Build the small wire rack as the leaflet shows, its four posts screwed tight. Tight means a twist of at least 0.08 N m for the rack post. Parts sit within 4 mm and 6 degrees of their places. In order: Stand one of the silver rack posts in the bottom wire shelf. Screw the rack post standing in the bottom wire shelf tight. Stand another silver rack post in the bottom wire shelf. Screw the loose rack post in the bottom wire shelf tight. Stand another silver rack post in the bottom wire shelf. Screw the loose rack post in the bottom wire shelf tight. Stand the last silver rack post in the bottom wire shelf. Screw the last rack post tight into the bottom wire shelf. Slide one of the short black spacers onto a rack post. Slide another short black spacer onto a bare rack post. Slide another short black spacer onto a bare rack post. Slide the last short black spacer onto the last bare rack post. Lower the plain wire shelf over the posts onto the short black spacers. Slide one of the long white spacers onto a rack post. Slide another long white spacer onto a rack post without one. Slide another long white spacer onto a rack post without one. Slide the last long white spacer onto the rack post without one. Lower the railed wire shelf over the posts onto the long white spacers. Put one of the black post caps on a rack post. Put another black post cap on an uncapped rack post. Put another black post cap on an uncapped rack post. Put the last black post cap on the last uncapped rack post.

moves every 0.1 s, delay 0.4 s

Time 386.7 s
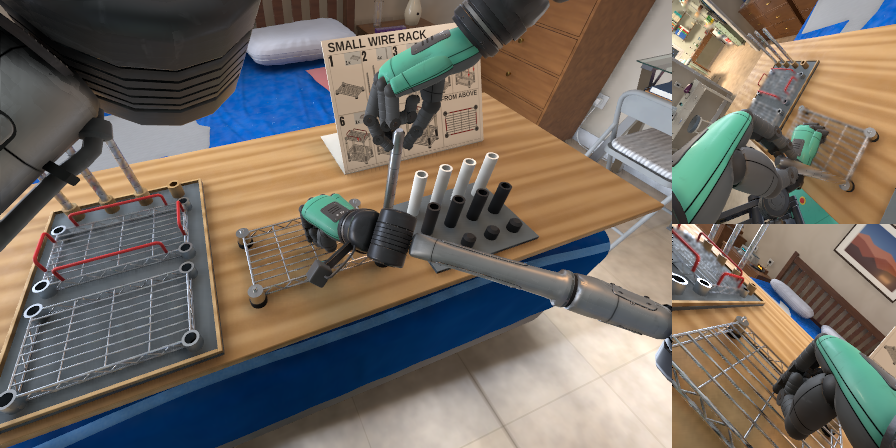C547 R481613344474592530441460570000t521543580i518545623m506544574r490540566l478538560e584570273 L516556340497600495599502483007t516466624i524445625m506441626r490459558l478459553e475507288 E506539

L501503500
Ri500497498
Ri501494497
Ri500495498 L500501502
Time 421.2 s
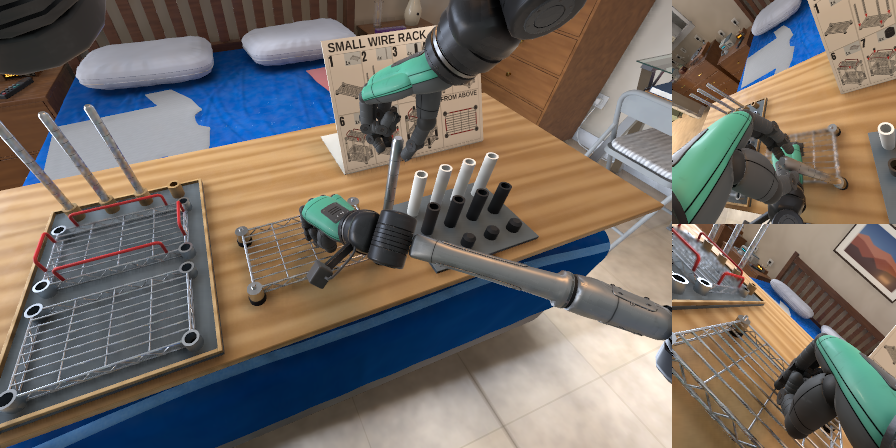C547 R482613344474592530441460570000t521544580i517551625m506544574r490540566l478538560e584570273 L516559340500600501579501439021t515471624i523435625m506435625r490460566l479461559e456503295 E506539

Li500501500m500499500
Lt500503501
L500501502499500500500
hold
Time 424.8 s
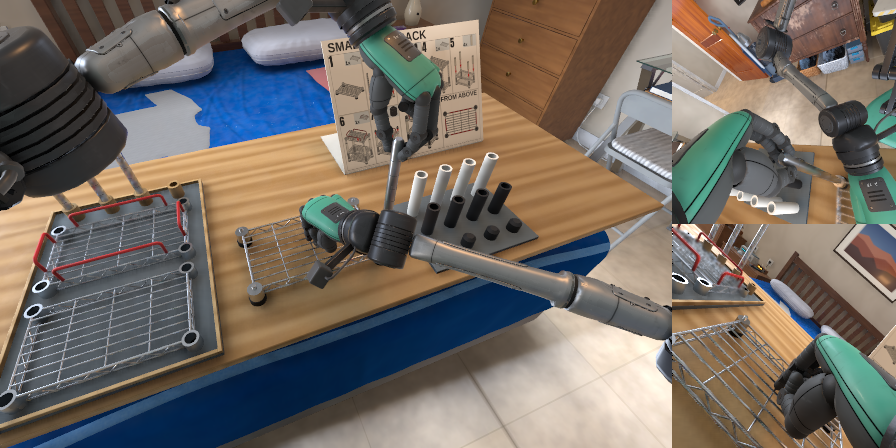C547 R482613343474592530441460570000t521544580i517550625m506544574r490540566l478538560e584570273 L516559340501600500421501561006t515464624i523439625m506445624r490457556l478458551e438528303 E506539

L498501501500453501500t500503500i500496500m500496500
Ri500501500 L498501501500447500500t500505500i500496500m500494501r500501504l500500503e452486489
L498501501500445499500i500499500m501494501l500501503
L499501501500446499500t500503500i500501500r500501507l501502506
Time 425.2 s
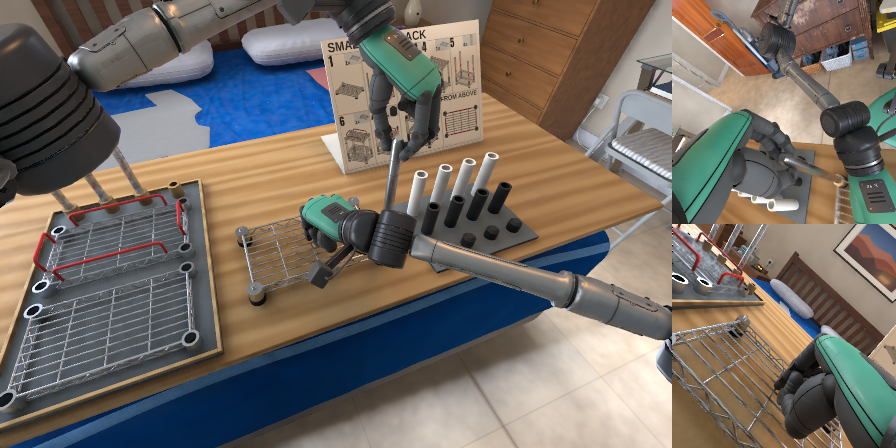C547 R482613343474592530441460570000t521544580i517550625m506544574r490540566l478538560e584570273 L516559340501600500413500549011t516466624i524437625m506443624r490458556l478458551e437528303 E506539

Ri500501500 L500500500500447500500l500501503e486466488
L500500500500448500500m500499500r500500504l501502503
L500500501500447500500r500500502l501501503
L500501501500446500500r500500502
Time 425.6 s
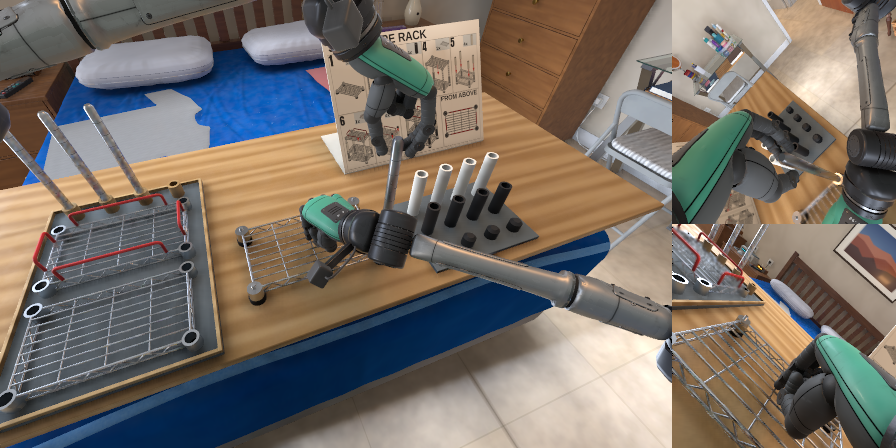C547 R482613343474592530441460570000t521544580i517551625m506544574r490540566l478538560e584570273 L516559340500600501402500478020t515470624i524433625m506436625r490459559l478459553e419523299 E506539

L500501502500444500500r500500502l500500502e534474499
L501501501500443501500
L501501501500442501500e552483500
L501501501500442501500
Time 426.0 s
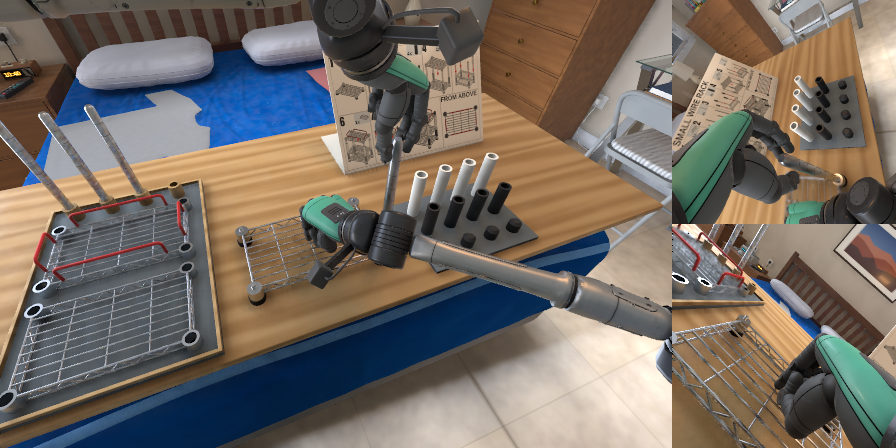C547 R482613344474592530441460570000t521544580i517551625m506544574r490540566l478538560e584570273 L515559340500600501442500418021t515471624i524434625m507435625r490460565l479461558e418510296 E506539

L501501502500442501500e558498499
L501501501499443501500
Ri500499499 L502501500499443501500e552521501
L501501500499446501500e546530502
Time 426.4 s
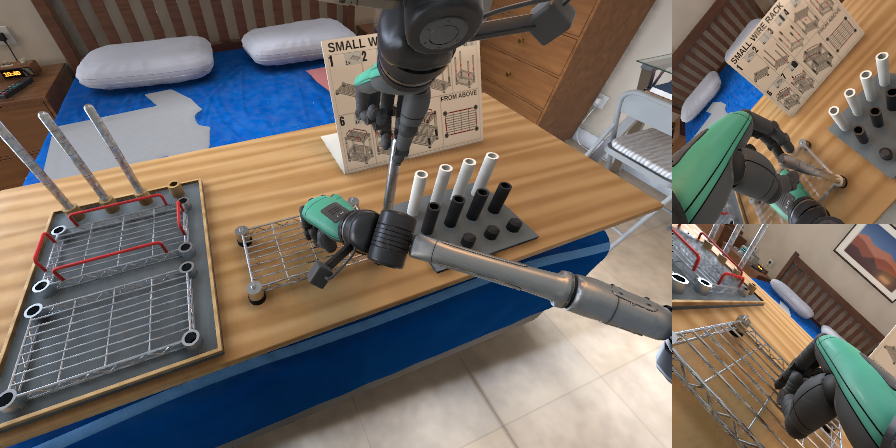C547 R482613343474592530441460570000t521544580i517552626m506544574r490540566l478538560e584570273 L516559339500600501517501401021t515471624i524435625m507435625r490460566l479461559e433502295 E506539

L501503500498455501500t500495499i499503499m500502499r500500499e540520496
L500503501498467501500t499500500i499500500m499500500r499500500e534504490
Ri500499499 L500501501499480500500t500496499i499502500m500502500r500500499
L500500502500489500500t501492498i500503499m500503499r500500497l500500498e513498494
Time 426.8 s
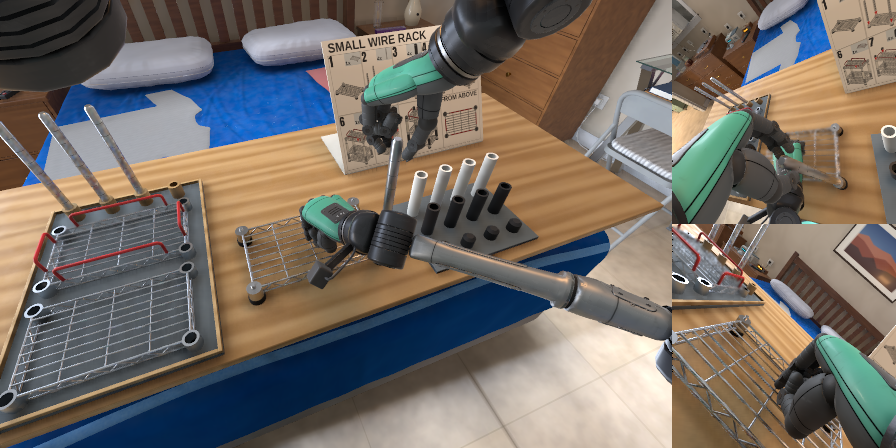C547 R482613344474592530441460570000t521544580i517552626m506544574r490540566l478538560e584570273 L516559339500600501582501443021t515471624i524435625m507435625r490460566l479461559e455504295 E506539

L500501502t501489497i500506498m500505498l501500497
Ri500499499 Lt500504501i501499501m500499501r500500501l500500501
Lt500506502l500500502
Lt500507502
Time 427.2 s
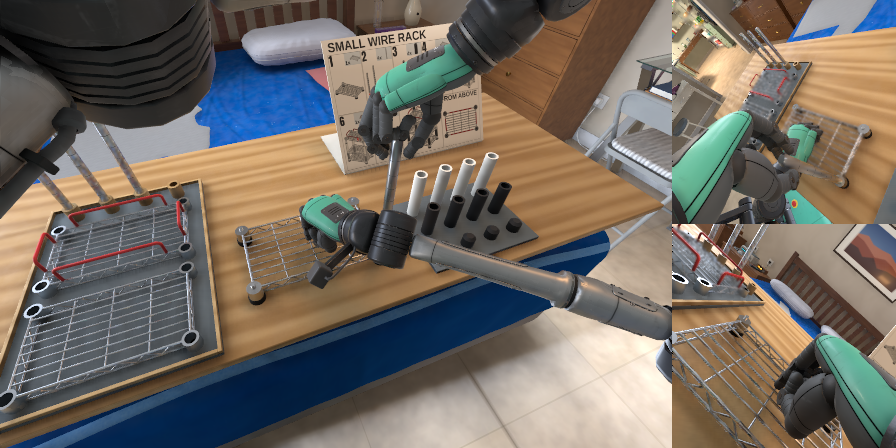C547 R482613344474592530441460570000t521544580i517551625m506544574r490540566l478538560e584570273 L516559339500600500598500481017t515468624i523436625m506436625r490460565l479461559e468509293 E506539

Lt500499501i500503500m500503500
L499501502t500494500i500506500m500505500
L499501501500501500500t500493500i500506500m500505500
Lt500493500i500506500m500505500
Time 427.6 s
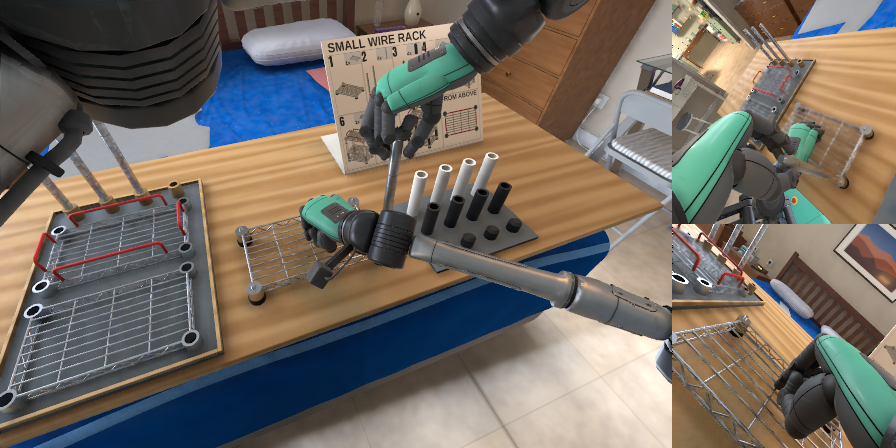C547 R482613344474592530441460570000t521544580i517551625m506544574r490540566l478538560e584570273 L516559339499600500599501483018t515470624i524436626m506436625r490460565l478461559e469508292 E506539

L499501502500502500500t500499499i499502499m500505500
L499501502499504500500m500505500
L499501502499509500500t500493498i499505498m500501499e491502505
L499501502500518500500t500487497i499507498m500501498r500500499l501500499e480502508
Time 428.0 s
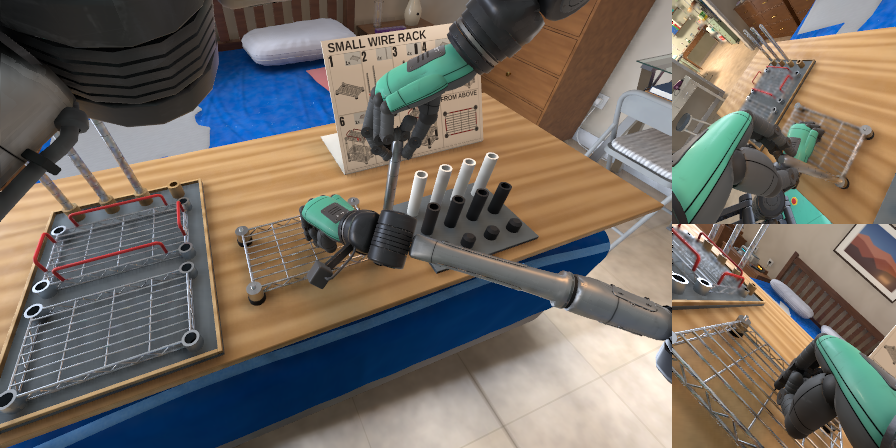C547 R482613343474592530441460570000t521544580i517551625m506544574r490540566l478538560e584570273 L516559339499600500598501482010t515466625i524441626m506441625r490460566l478461560e469508292 E506539

Ri500499499 L499501503500529499500t501483496i499509498m500503498r500500497l501500497
L498501503500542499500m499505498
L498501503500551499500t502484495i498509497r500500497l501500497
L497501503500556500500t502483495i498509497m500506497r500500497l501500497
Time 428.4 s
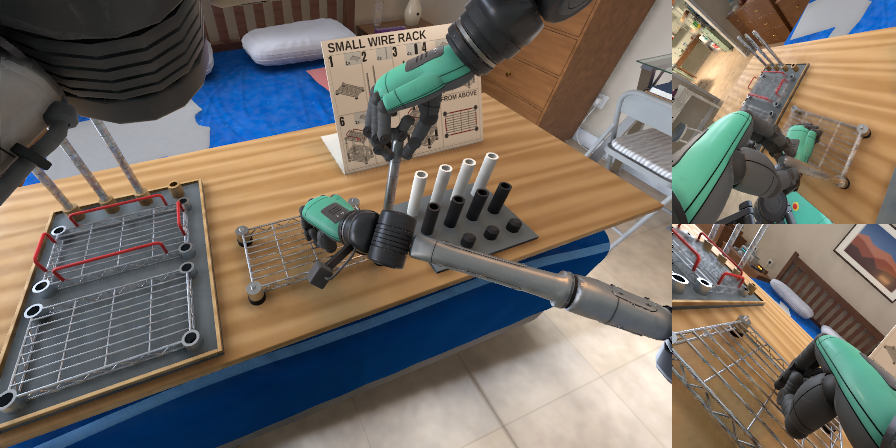C547 R482613344474592530441460570000t521544580i517551625m506544574r490540566l478538560e584570273 L516559338499600499596501474008t515467625i524441626m506444625r490460566l478461560e467508293 E506539

L498501503499557500500e444504506
L498501503499557500500i498510497m500504498r500500497l500500498
L498501504499557499500l500500498e444511500
L498501504500557499500r500499497e448513497
